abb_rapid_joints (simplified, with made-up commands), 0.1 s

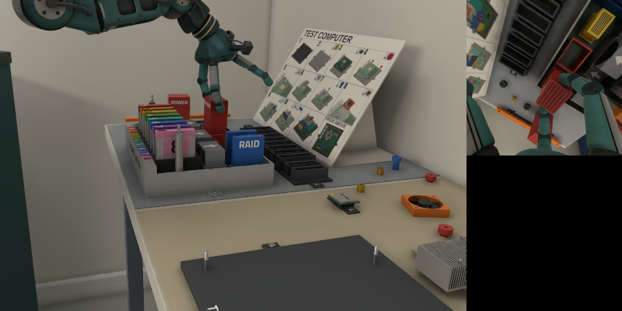R joints 33 0 100 -16 -51 -159, 406 -245 113, 13 -14 -98, -65 74 -19, 111, tips 0 -116 131, 32 19 156, -32 19 156. Torso joints 825. Base. Camera -569 -655 331, 88 35 -32, 37 -93 3
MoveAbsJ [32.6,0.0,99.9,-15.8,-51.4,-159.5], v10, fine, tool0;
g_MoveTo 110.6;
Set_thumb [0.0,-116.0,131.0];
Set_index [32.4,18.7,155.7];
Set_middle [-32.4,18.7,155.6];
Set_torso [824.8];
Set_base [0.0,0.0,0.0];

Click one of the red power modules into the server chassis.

MoveAbsJ [32.5,0.2,95.9,-16.7,-48.3,-158.1], v200, fine, tool0;
g_MoveTo 95.3;
Set_thumb [0.0,-116.3,131.7];
Set_index [15.0,9.1,150.9];
Set_middle [-15.1,9.1,150.8];
